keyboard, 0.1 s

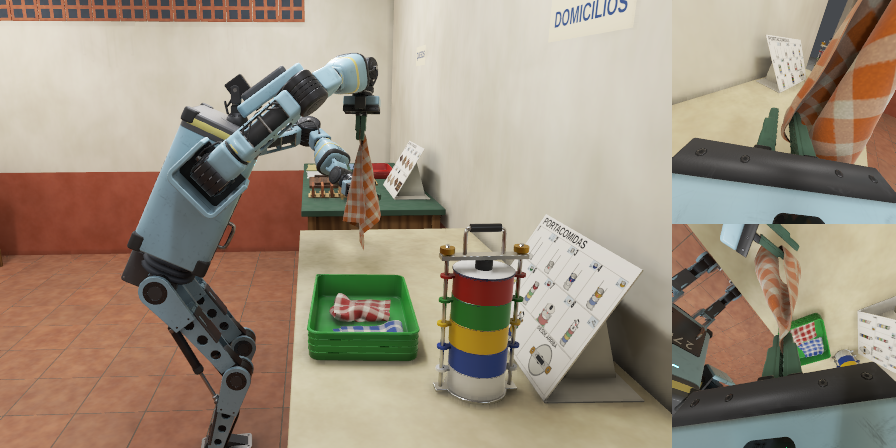R 75 153 1665, -6 96 -26, 98 0 -20, 2. L 127 358 1725, 52 17 -84, -85 0 -52, 17. Base. Camera 580, 0 25 97, 100 0 0

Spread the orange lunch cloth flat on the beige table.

R> x2 L> a1 x17
